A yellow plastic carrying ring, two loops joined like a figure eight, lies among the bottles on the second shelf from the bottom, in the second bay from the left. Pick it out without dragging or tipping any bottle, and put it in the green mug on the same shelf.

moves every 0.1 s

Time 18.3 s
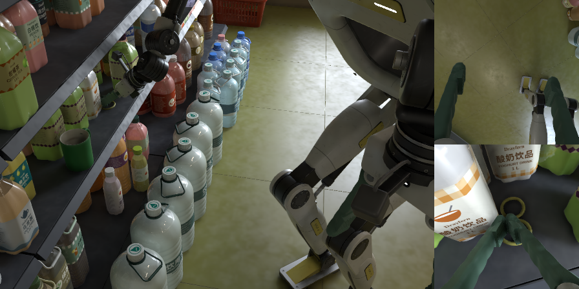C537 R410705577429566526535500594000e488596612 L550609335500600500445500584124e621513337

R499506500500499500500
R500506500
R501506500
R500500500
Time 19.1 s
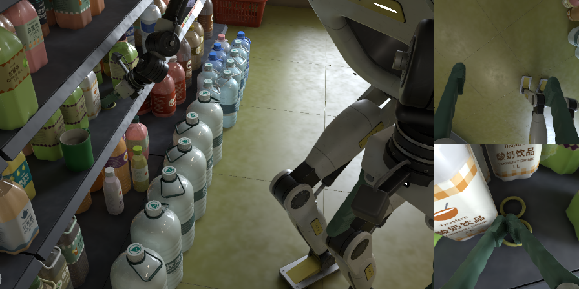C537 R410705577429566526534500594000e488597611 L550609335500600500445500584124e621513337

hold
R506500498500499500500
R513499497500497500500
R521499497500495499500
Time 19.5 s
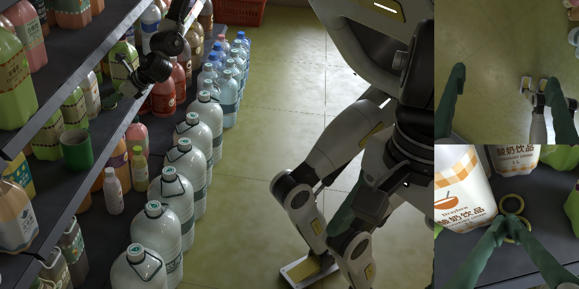C537 R414705576429566524531500595000e489596612 L550609335500600500445500584124e621513337

R525500495499494498500
R528501494499494497500
R529502494499495496500
R529502495499496495500
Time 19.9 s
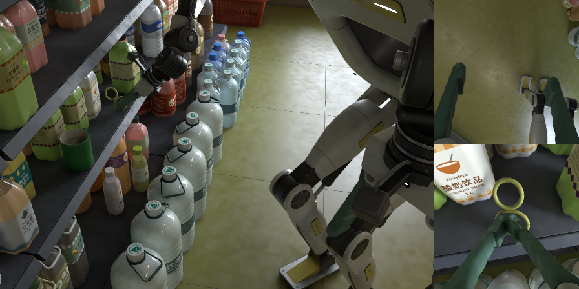C537 R426705574430569517524500597000e490591615 L550609335500600500445500584124e621513337

R528502495499496495500
R523503495499497495500
R515501496500499496500
R505494499500500499500
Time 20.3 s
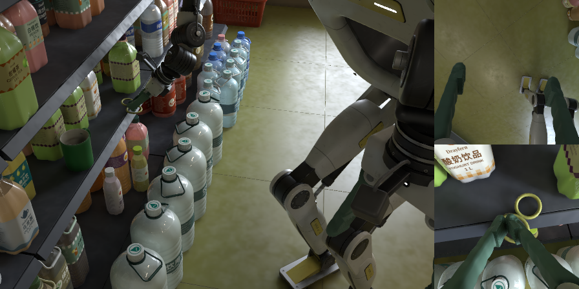C537 R435705572434574514521500598000e490588616 L550609336500600500445500584124e621513337

R498489501500500502540
R497492501500500503540
R498496500501500503540
R499498500501500502540
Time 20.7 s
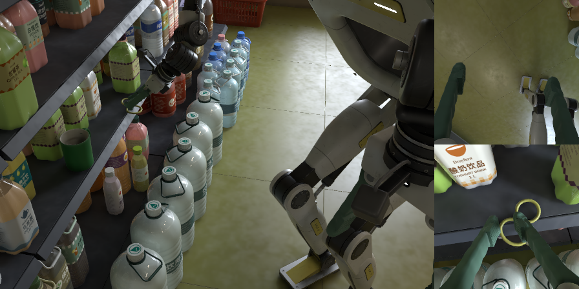C537 R434702572431571515521500598030e490587616 L550609336500600500445500584124e621513337

R499500500500500501540
R500500500500500501532
R500500500
hold
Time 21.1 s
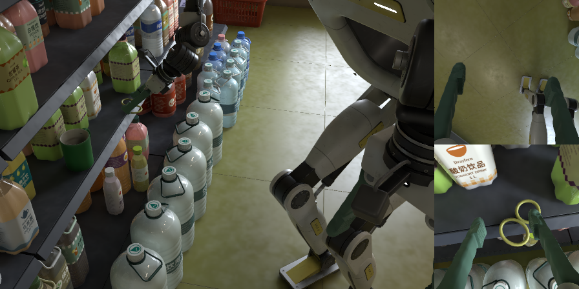C537 R434702572431571515520500598069e491588616 L550609336500600500445500584124e621513337

hold
hold
hold
hold
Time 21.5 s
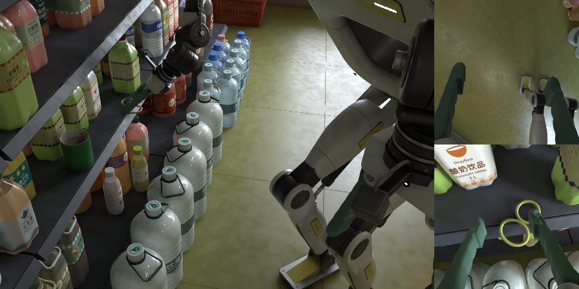C537 R434702572431570515520500598069e491588616 L550609335500600500445500584124e621513337

hold
hold
R504501503500505500500
R508503505500510500500
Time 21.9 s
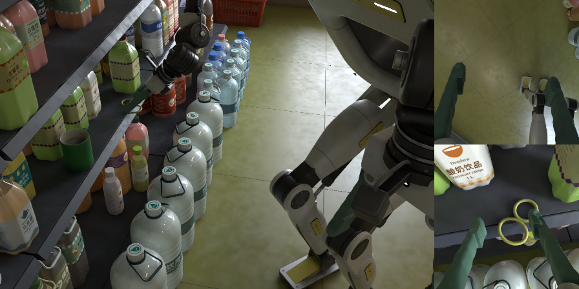C537 R435702573431570518526500597069e491588616 L550609335500600500445500584124e621513337

R507508504500509500500
R504512502500505500500
R502512502
R501511500
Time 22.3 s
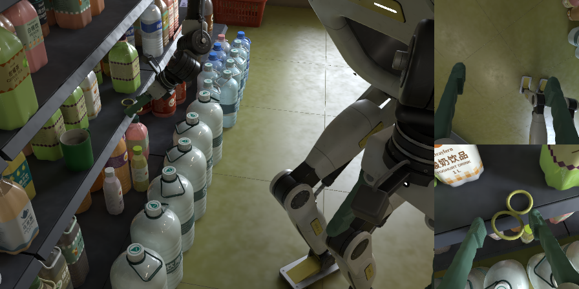C537 R436707574433570523532500595069e492594615 L550609336500600500445500584124e621513337

R500507500
R500504500
hold
hold
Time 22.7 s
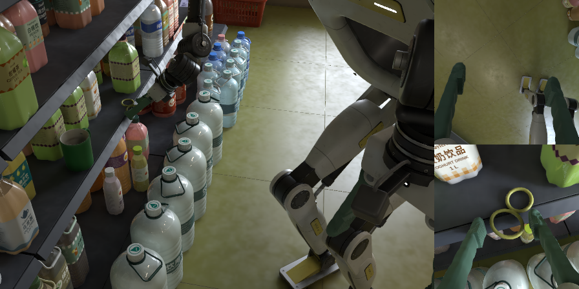C537 R436709574433570522532500595069e492596614 L550609335500600500445500584124e621513337

hold
hold
hold
hold
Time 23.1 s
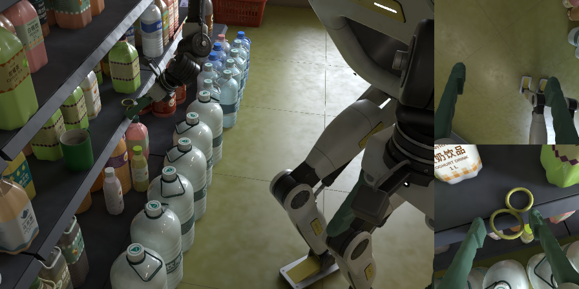C537 R436709574433570523532500595069e492596614 L550609335500600500445500584124e621513337

hold
hold
hold
R500500500500500500479
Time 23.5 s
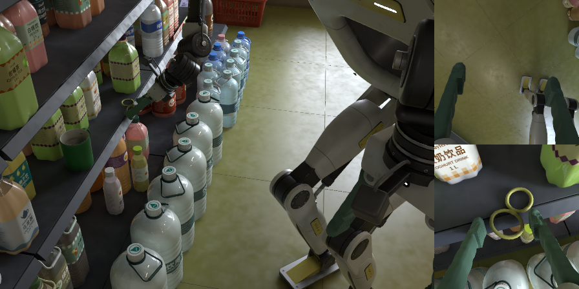C537 R436709574433570523532500595069e492596614 L550609336500600500445500584124e621513337

hold
R500501501
hold
R500500500
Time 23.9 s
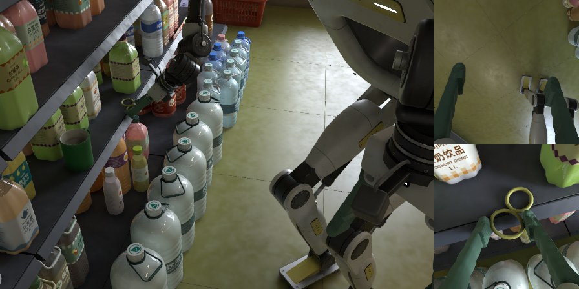C537 R436709574433570523532500595051e492596615 L550609335500600500445500584124e621513337

hold
hold
R494492499500501500496
R489482496498503501500
R485473486494507503500
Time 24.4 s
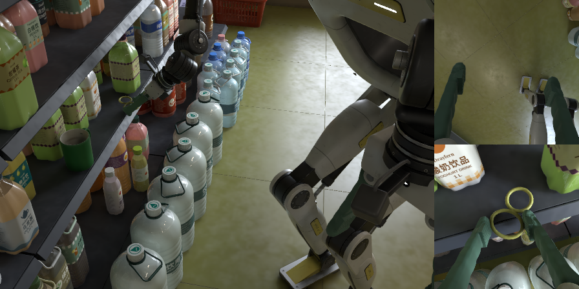C537 R434705573433570523534502594051e491593615 L550609336500600500445500584124e621513337

R482468477490512506500
R484471474487515507500
R488477474485517507500
R490480474484517507500e502516495
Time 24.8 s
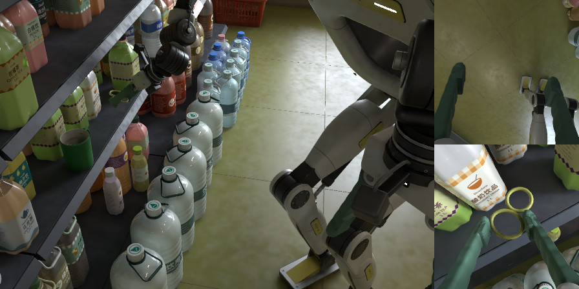C537 R427692563431568525552523582051e490593614 L550609335500600500445500584124e621513337

R491479473482519508500e505525494
R491479472479521509500e512537492
R493480472477523510500e518544491
R493479471474525512500e510536488
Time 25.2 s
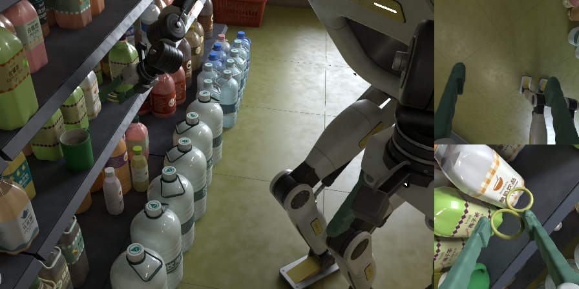C537 R423684551430566526568552551051e496609611 L550609335500600500445500584124e621513337

R493477468472527514500e494519483
R492477467470526516500e480504482
R493481470470524516500e475497482
R493482473470523516500e474492483
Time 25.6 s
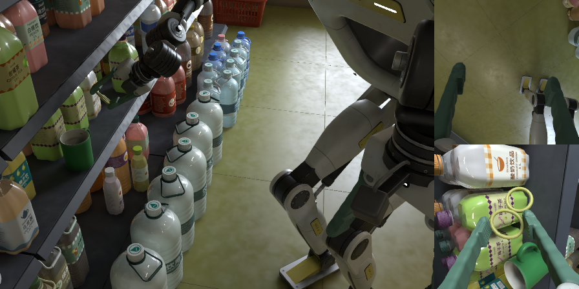C537 R420674537425561527562579495051e489613603 L550609335500600500445500584124e621513337

R496486474470521514500e479495483
R497488476471519514500
R495488477471517513500
R495491477471516513500
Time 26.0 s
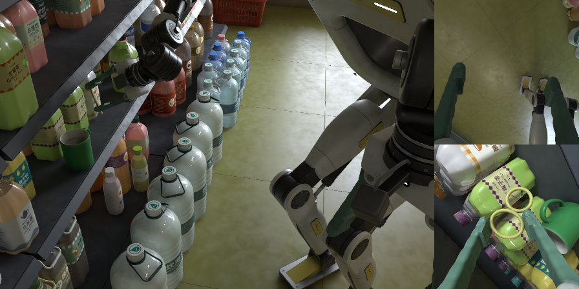C537 R418668526420555524535576444051e480610596 L550609335500600500445500584124e621513337

R494491476471516513500
R492491474470515512500
R489493471469513511500
R486495470471511511500
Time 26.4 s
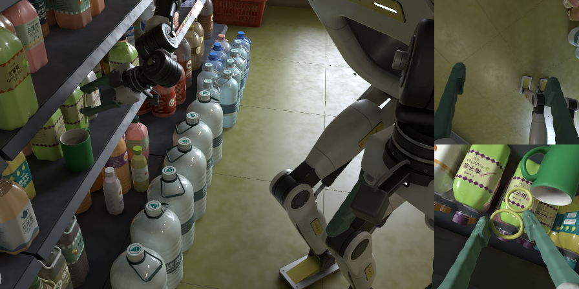C537 R415665516415549520509551415051e471608586 L550609336500600500445500584124e621513337

R486497475478508507500
R489499482487504503500
R495500492
R499500498498500500500
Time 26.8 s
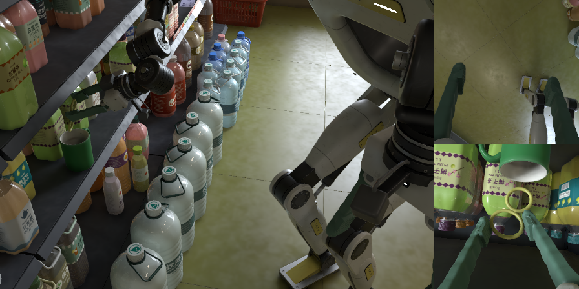C537 R409664507412545516496526404051e466606579 L550609335500600500445500584124e621513337

hold
R500500500500500500500
R500501500
R499504499
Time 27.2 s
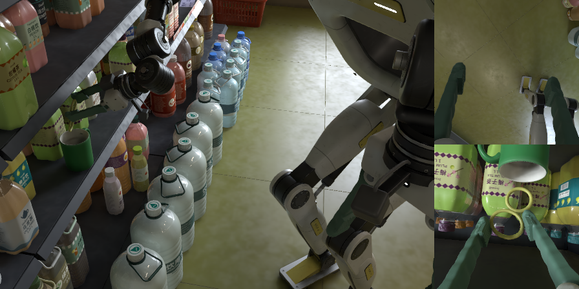C537 R409664507412545516496525403051e466606579 L550609335500600500445500584124e621513337

R498508498501500499500
R497512498501500498500
R496515498500499497500
R496516497500499496500
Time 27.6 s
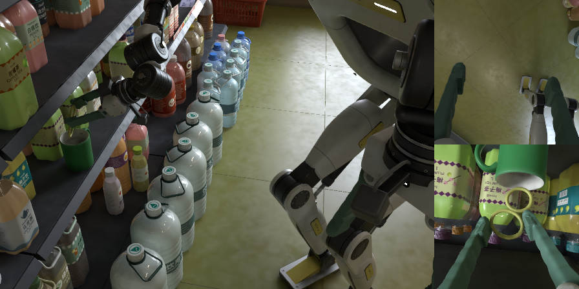C537 R408669506413547516497526404051e466607577 L550609335500600500445500584124e621513337

R496517496500499494500
R497517497500499494500
R497514498500499495500
R498510498500499495500
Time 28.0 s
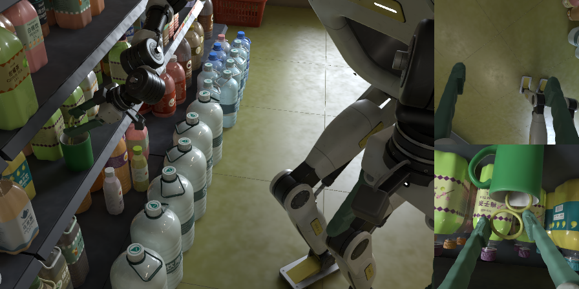C537 R406676504418555515500527404051e469612577 L550609336500600500445500584124e621513337

R499506499
R500503500500500499500
hold
hold
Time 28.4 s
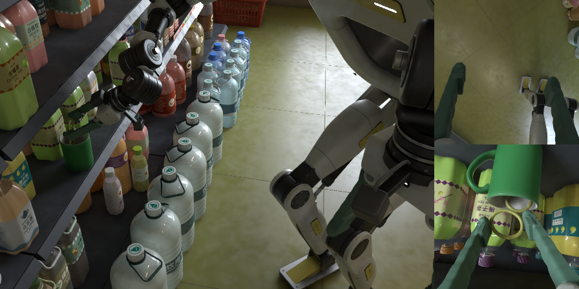C537 R406678504419557515501526404051e471615578 L550609336500600500445500584124e621513337

hold
R500501500
R500503500500500500518
hold
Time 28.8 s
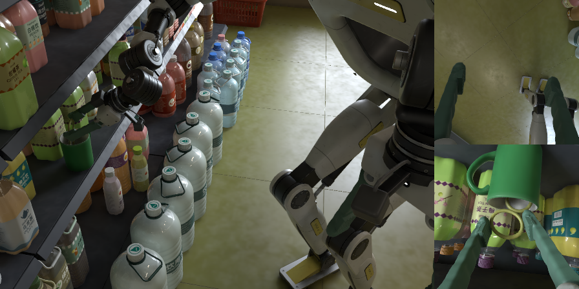C537 R406678504419557515501527404051e470615577 L550609335500600500445500584124e621513337

hold
hold
hold
hold
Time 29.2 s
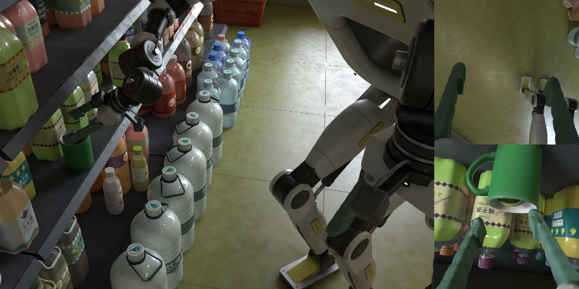C537 R406678504419557515501526404069e470615577 L550609335500600500445500584124e621513337

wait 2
R501499500
R506494499500500501500
R514489497500500502500
R525485495501500504500
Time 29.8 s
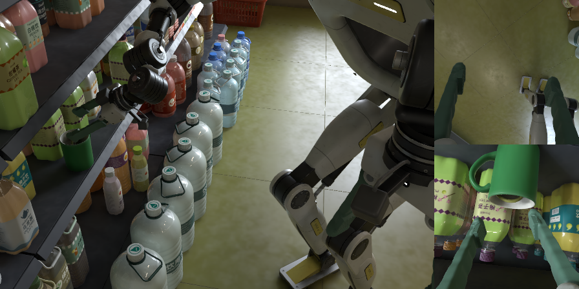C537 R409676503418556515501526404069e471615578 L550609336500600500445500584124e621513337

R534484494501500505500
R538485493501500505500
R538488494501501505500
R529492495501501504500
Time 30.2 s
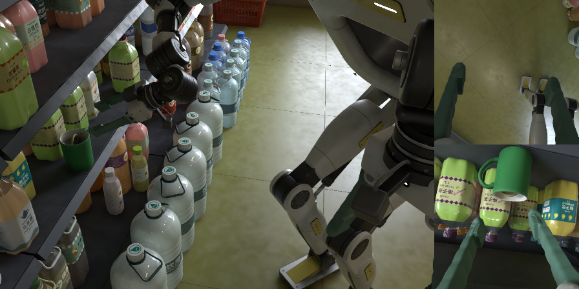C537 R427669500414549515498528404069e470616575 L550609336500600500445500584124e621513337

R520495496501500503500
R510498498
hold
R500500500500501500500
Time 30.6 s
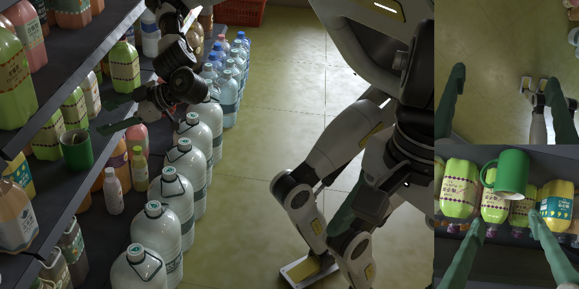C537 R430668499413547516498529404069e470617573 L550609335500600500445500584124e621513337

hold
hold
hold
hold
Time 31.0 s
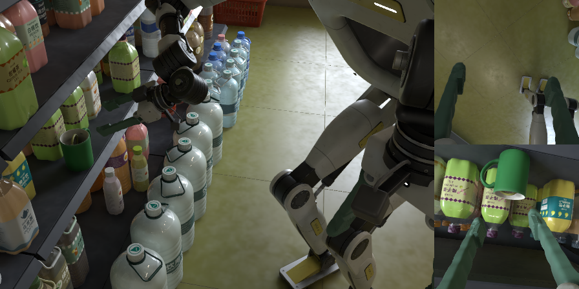C537 R430668499413547516497528404069e470618572 L550609335500600500445500584124e621513337

hold
hold
hold
hold
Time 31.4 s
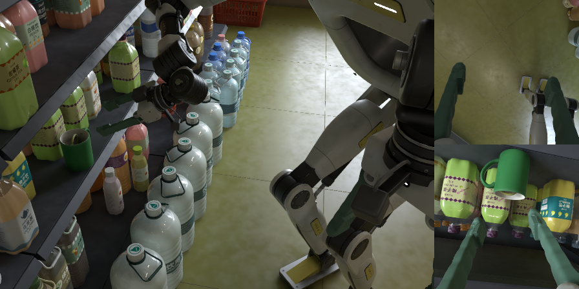C537 R430668499413547516497528404069e470618572 L550609335500600500445500584124e621513337

done
